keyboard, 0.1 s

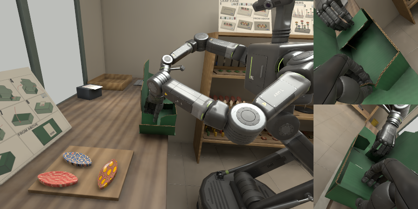R 53 304 937, -5 99 -16, -15 -17 -97, 34, tips 15 22 124, 21 71 126, 4 71 125, -12 71 122, -28 73 109. L 4 340 714, -14 99 0, -2 0 -100, 0, tips 15 -40 123, 21 -51 124, 3 -53 125, -12 -55 122, -28 -56 109. Base. Camera 1167, 1 35 94, 100 -4 0

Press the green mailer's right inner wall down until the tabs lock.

R> r1 z3 ring 0 1 0 L> f2 w1
